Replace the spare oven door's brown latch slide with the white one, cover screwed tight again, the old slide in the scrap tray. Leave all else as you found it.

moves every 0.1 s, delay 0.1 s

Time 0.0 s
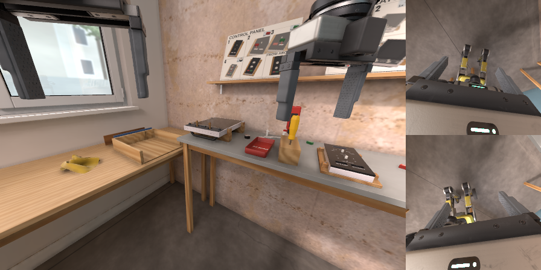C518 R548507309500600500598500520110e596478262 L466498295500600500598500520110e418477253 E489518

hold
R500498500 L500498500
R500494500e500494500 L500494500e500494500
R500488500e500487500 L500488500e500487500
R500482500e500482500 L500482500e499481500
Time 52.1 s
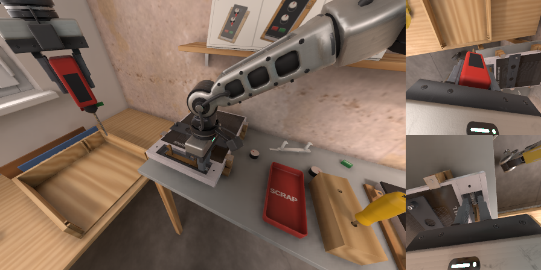C540 R502583318500600500455500411021e561491298 L425528334500600500576500565042e393491272 E500540

R500508499
R500503500
hold
hold
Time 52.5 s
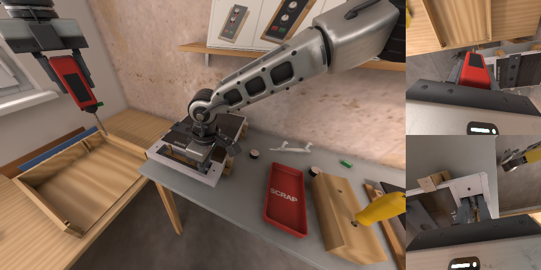C540 R502586318500600500455500411021e560493300 L425528334500600500576500565042e393491272 E500540

hold
hold
hold
R500499500500500500479
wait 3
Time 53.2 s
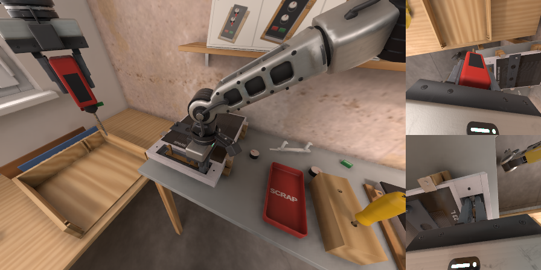C540 R502586318500600500455500411010e560493299 L425528334500600500576500565042e393491272 E500540

R501496500
R501487500
R503482503
R507482510
R514489519
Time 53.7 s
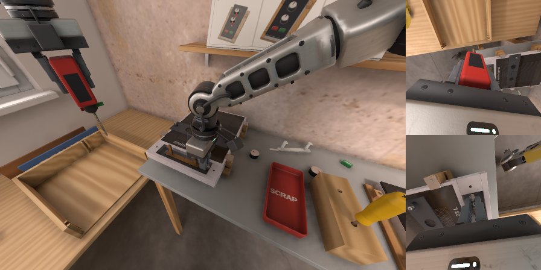C540 R502582318500600500455500411010e562491298 L425528334500600500576500565042e393491272 E500540

R520496528
R522501529
R518502524
R512501515
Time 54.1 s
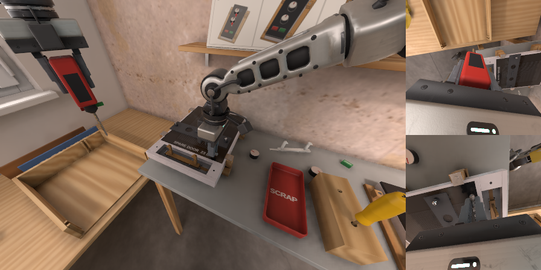C540 R509579327500600500455500411010e568493299 L425528334500600500576500565042e393491272 E500540

R505501507
hold
hold
hold
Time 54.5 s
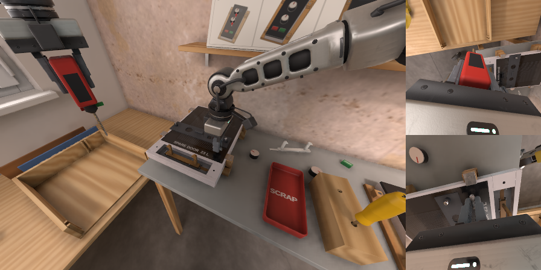C540 R513579333500600500455500411010e569495299 L425528334500600500576500565042e393491272 E500540

R500507499
R500513499500500501511
R500510500
R500503500
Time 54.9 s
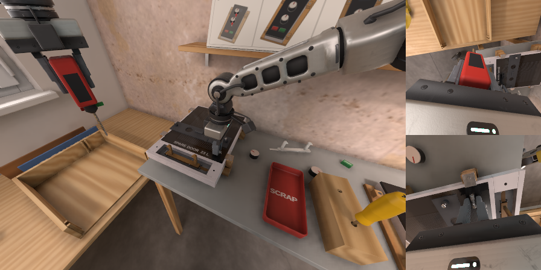C540 R513583333500600500455500411021e569496300 L425529334500600500576500565042e393491272 E500540

hold
hold
hold
R500490500e498492496
R499480500e499488494
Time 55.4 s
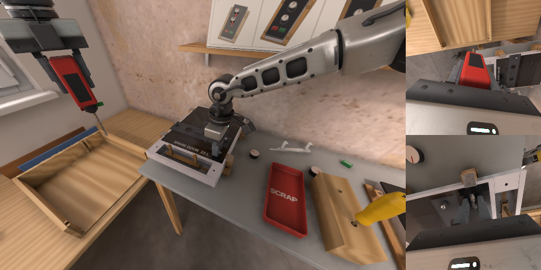C540 R513583333499600500455500411021e569496300 L425528334500600500576500565042e393491272 E500540

R494471498
R487469496500500500503
R471476494
R457487491
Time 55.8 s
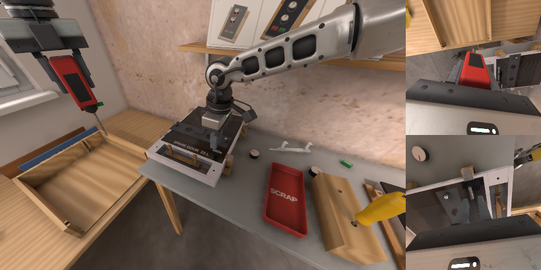C540 R511574332499600500455500411021e568491298 L425528334500600500576500565042e393491272 E500540

R451495490
R454499490
R464500492
R475500494
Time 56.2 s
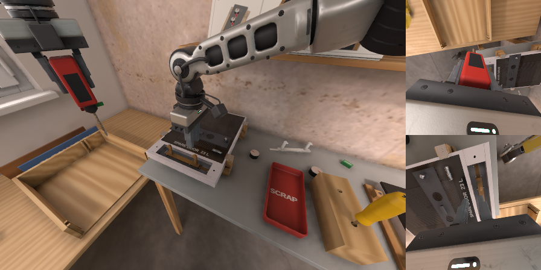C540 R491568328500600500455500411024e553491299 L425529334500600500576500565042e393491272 E500540

R488500497
hold
R500500500
hold
hold
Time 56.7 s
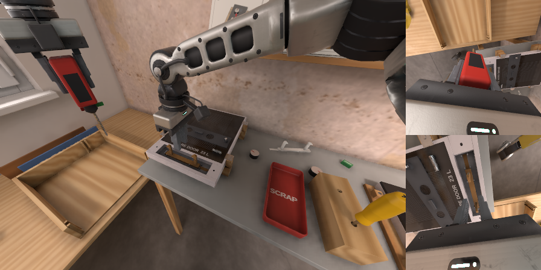C540 R484569326500600500455500411024e548492299 L425528334500600500576500565042e393491272 E500540

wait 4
R500511500
R500523501e494507503
R500531500e493511505
R500532500
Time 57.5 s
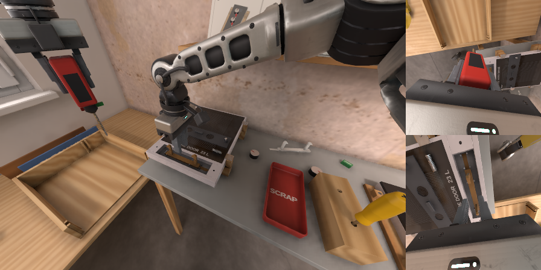C540 R484572327500600500455500411024e546494300 L425528334500600500576500565042e393491272 E500540

R500529500
R500522500
R500512500
hold
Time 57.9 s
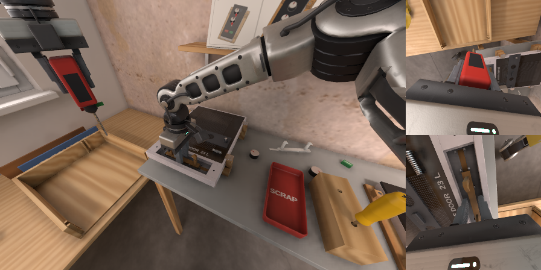C540 R484585327500600500455500411024e544499302 L425528334500600500576500565042e393491272 E500540

R500500500
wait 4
R500500500500500499477
hold
R500500500500500500500
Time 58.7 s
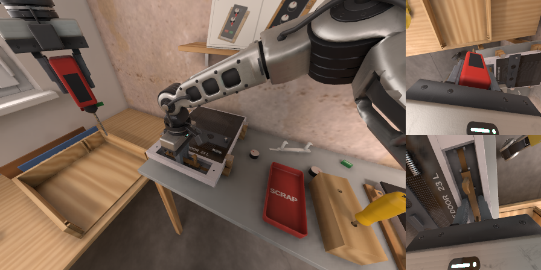C540 R484586327500600500455500411016e544500302 L425528334500600500576500565042e393491272 E500540

hold
R500493500
R500482500
R502469499
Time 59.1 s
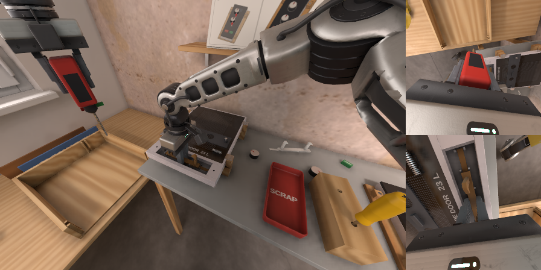C540 R484585327500600500455500411015e544499302 L425529334500600500576500565042e393491272 E500540

R507461498
R519464495500508500500
R537475491500522500500
R552487487499532500500e541471481
